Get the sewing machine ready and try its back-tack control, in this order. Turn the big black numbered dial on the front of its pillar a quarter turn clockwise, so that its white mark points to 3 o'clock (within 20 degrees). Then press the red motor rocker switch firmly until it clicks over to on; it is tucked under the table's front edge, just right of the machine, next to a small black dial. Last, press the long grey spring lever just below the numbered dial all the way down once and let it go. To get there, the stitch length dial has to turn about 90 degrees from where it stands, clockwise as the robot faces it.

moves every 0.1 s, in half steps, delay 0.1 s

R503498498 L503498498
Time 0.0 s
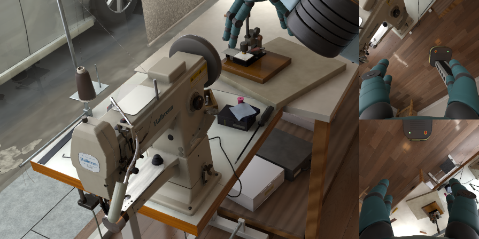C536 R632627536500600500403500477111t519434631i519566631m481566631r481434631e700584504 L535614476500600500597500524112t519566631i519434631m481434631r481566631e550573402

L499512503503496498500
L494532510508492493500
L484562520515484490500
L476590531520476487500t500499500i500501500m500501500r500499500
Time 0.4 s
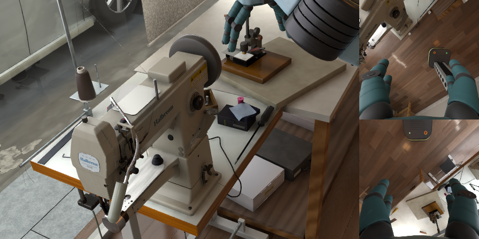C536 R632626536500600500403500477111t519434631i519566631m481566631r481434631e700584503 L534617478503600503596497526112t519566631i519434631m481434631r481566631e549574402

L470610537524468485500t500497501i500505502m500505502r500495502
R503500498 L469620540526464485500t500491503i500514504m500514504r500486504
L469622540526462485500t500498501i500503501m500503501r500497501
L471622539527462487500t500490502i500516503m500516503r500484503
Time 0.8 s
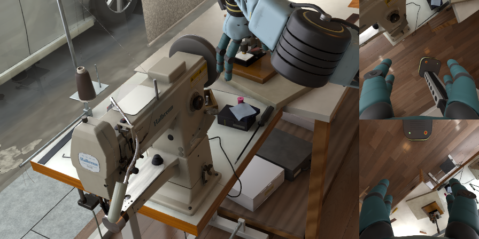C536 R632627536500600500403500477111t519434631i519566631m481566631r481434631e700584503 L528636485510598517589483543103t519561633i519441633m481441633r481559633e544585401

L474616535528464489500t500500498i500498497m500498497r500502497
L474610531531464490500
L475596525531464490500t500501498i500496497m500495497r500505497
L478584519532464491500t500497499i500501499m500501499r500499499
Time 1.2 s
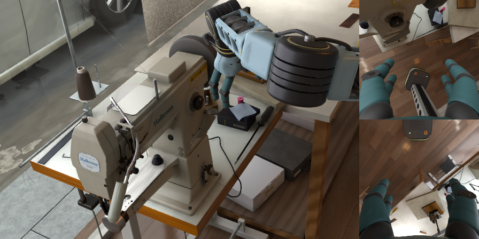C536 R632627536500600500403500477111t519434631i519566631m481566631r481434631e701584504 L523657492512593535576468557101t519559632i519442632m481442632r481558632e541593400

L483568514533466493500t500496500i500504500m500504500r500496500
L488556511536466494500t500496500i500504500m500504500r500496500
L490544508536466494500t500495500i500504500m500504500r500496500
L493534504535464497500i500504500m500504500r500496500
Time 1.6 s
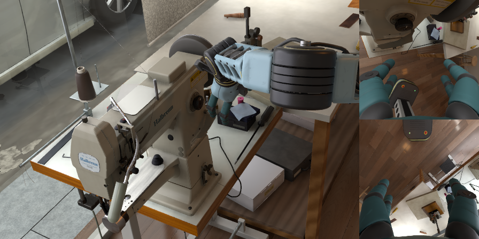C536 R632627536500600500403500477111t519434631i519566631m481566631r481434631e700584504 L519669495507583555561453564093t519554631i519446631m481446631r481554631e541595398

L497528502533464498500t500496500i500504500m500504500r500496500
L498524501533464498500t500495500i500504500m500504500r500496500
L500520500533466498500i500504500m500504500r500496500
L500518500533466498500t500495500i500504500m500504500r500496500
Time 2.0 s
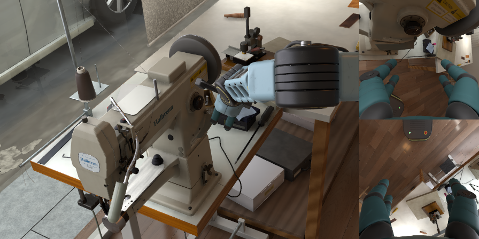C536 R632627536500600500403500477111t519434631i519566631m481566631r481434631e700584504 L518674497495571571546439564082t519549631i519450631m481450631r481550631e542594396

L502514499534466499500t500495500i500504500m500504500r500496500
L502514499533464498500t500495500i500504500m500504500r500496500
L502510499532464500500t500496500i500504500m500504500r500496500
L502510499531464499500t500496500i500504500m500504500r500496500
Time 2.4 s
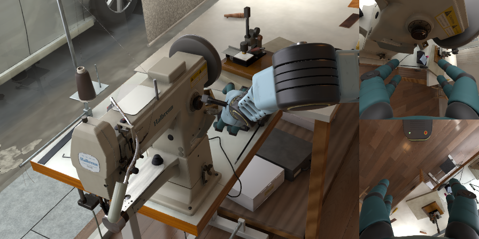C536 R632627536500600500403500477111t519434631i519566631m481566631r481434631e700584504 L517677497480555581532426559072t519543631i519454631m481454631r481546631e542594397

L503508498532464500500t500496500i500504500m500504500r500496500
L503508498531464499500t500496500i500504500m500504500r500496500
L503506498532464500500t500496500i500504500m500504500r500496500
L503506498531464499500t500496500i500504500m500504500r500496500
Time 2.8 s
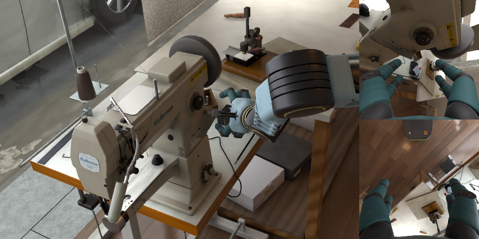C536 R632627536500600500403500477111t519434631i519566631m481566631r481434631e700584504 L517678497462540584520415549063t519538631i519459631m481459631r481541631e540599399

L504504500531464499500t500495500i500505500m500505500r500495500
L504504500531464499500t500495500i500505500r500494500
L504504500531464499500t500495500i500505500m500505500
L504502500530464500500t500496500i500505500m500505500r500495500
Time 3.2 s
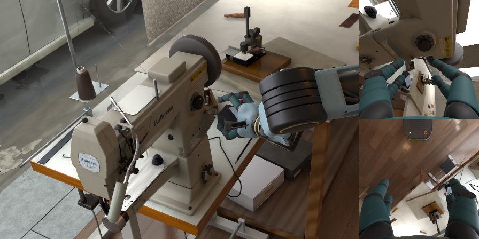C536 R632627536500600500403500477111t519434631i519566631m481566631r481434631e700584504 L516679497444524579510407535053t519532631i519464631m481463631r481536631e538608402

L506502499530464500500t500496500i500505500m500505500r500495500
L507500501531464499500i500505500m500505500r500495500
L505500502531462499500i500505500m500505500r500495500
L505500502531462499500t500494498i500509498m500509498r500492498
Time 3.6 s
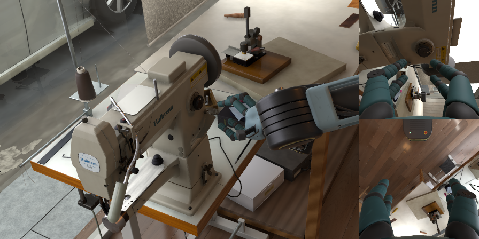C536 R632627536500600500403500477111t519434631i519566631m481566631r481434631e700584504 L517679497428511569503402519043t519528631i519469631m481469631r481531631e538619406

L504500500530466500500t500490498i500514497m500514497r500486497
L504500500525472500500t500501500i500501500m500501500r500499500
L504498500518480499500i500496501r500504501
hold
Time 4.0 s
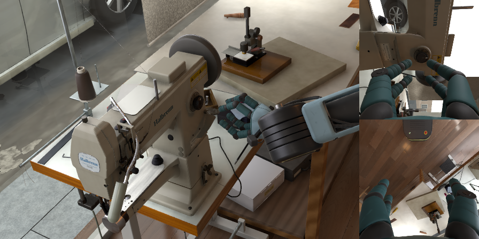C536 R632627536500600500403500477111t519434631i519566631m481566631r481434631e700584504 L517679498416501555500400503030t519524630i519477630m481477630r481523630e540631411

L503498498
Lr500501500
Lm500499500
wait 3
L505496497
hold
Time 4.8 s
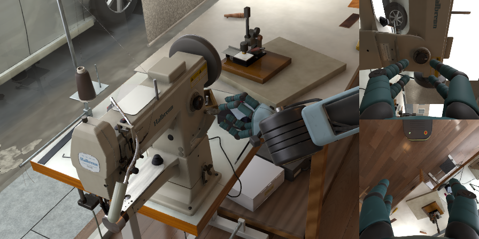C536 R632627536500600500403500477111t519434631i519566631m481566631r481434631e700584504 L517679497415500552500400500039t519528631i519473631m481472631r481527631e540633412

hold
hold
L498498501
L483494511
L463490525
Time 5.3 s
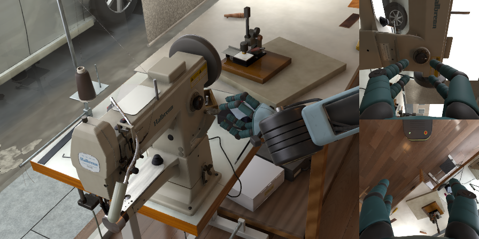C536 R632627536500600500403500477111t519434631i519566631m481566631r481434631e700584504 L517679497415500552500400500039t519528631i519473631m481472631r481527631e540633412

L445488537e498496517
L435490543i500501500m500501500
L439492538t500496500i500506499m500506499r500494499
L449494533t500497500i500503500m500503500r500497500
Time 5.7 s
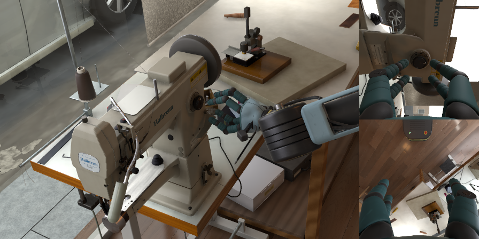C536 R632627536500600500403500477111t519434631i519566631m481566631r481434631e700584503 L508678503414500552500400500039t519528631i519473631m481472631r481527631e540633414

L466494521t500496499i500506499m500506499r500494499
L478496514t500500501i500500501m500500501r500501500
L490498508i500499500m500499500r500501500
L497498502t500500501r500501501
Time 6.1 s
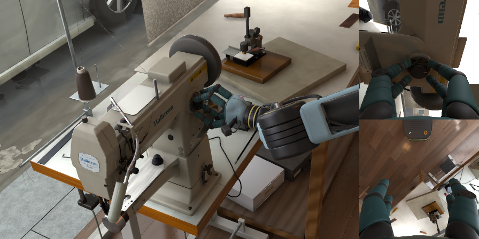C536 R632627536500600500403500477111t519434631i519566631m481566631r481434631e700584504 L500677508415500552500400500030t519524631i519477631m481477631r481523630e540634416

Li500499500m500499500
Lt500494499i500505500m500505500r500496500
Lt500494499i500504500m500504500r500495500
Lt500494500i500505500m500505500r500495500
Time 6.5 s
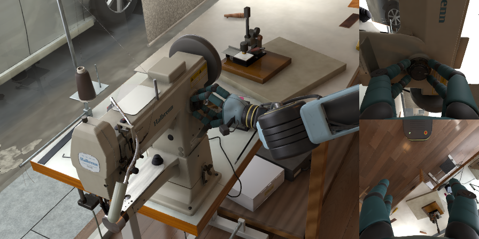C536 R632627536500600500403500477111t519434631i519566631m481566631r481434631e700584504 L499677508415500552500400500030t519523631i519477631m481476631r481524631e540634416

Lt500495500i500505500m500505500r500495500
Lt500495500r500495500
Lt500499500i500504500m500499500r500495500
Lt500498499i500503499m500503499r500497499
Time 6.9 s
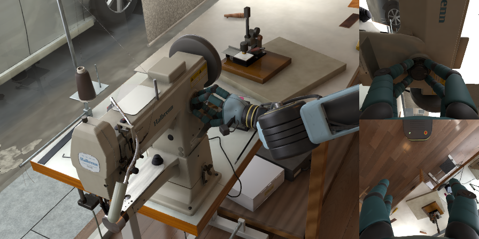C536 R632627536500600500403500477111t519434631i519566631m481566631r481434631e700584504 L500677508415500552500400500018t519517631i519482631m481481631r481518632e540634416

Lt500493497i500510496m500512496r500490496
Lt500488495i500517493m500519493r500483493
Lt500487495i500519492m500520492r500481492
L503498498497500504500i500517493
L503496498478500514500
L503496498456500529500
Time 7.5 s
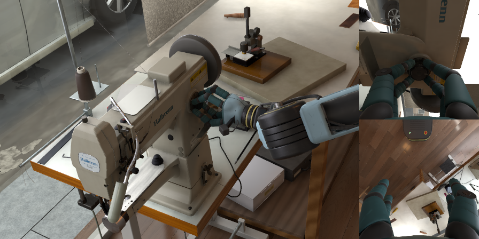C536 R632627536500600500403500477111t519434631i519566631m481566631r481434631e700584504 L499677508415500552500400500014t519514630i519485630m481484631r481516631e540634416

L503496498427500545500
L503498498405500560500
L503498498392500569500
L503498498387500572500
